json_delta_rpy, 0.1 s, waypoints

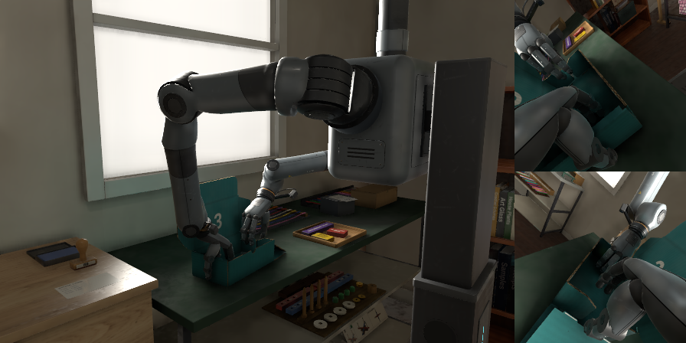R 511 -103 866, 0 13 -99, -7 99 13, 55, tips 16 12 124, 27 83 125, 6 83 125, -13 41 67. L 495 92 823, 0 11 -99, -1 99 11, 57, tips 17 -10 123, 27 -84 125, 6 -84 125, -13 -41 67. Base. Camera -291 869 1296, 63 -76 -16, -77 -63 0

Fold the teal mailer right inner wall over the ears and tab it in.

{"right": {"position": {"x": 3.1, "y": -0.1, "z": -2.9}, "rotation": {"roll": 0.7, "pitch": 0.2, "yaw": 0.0}, "grip": 0.58, "thumb": {"thumb_x": -0.1, "thumb_y": 0.5, "thumb_z": 0.0}, "index": {"index_x": 0.3, "index_y": -0.2, "index_z": 0.0}, "middle": {"middle_x": 0.0, "middle_y": -0.9, "middle_z": 0.0}, "ring": {"ring_x": 0.1, "ring_y": 0.3, "ring_z": -0.3}}, "left": {"position": {"x": 0.0, "y": -0.1, "z": -11.9}, "rotation": {"roll": 1.4, "pitch": 0.2, "yaw": 0.2}, "grip": 0.62, "thumb": {"thumb_x": 0.0, "thumb_y": -1.1, "thumb_z": 0.0}, "index": {"index_x": 0.9, "index_y": -7.8, "index_z": -0.1}, "middle": {"middle_x": 0.0, "middle_y": -1.2, "middle_z": 0.4}, "ring": {"ring_x": 0.0, "ring_y": 0.0, "ring_z": -0.1}}}
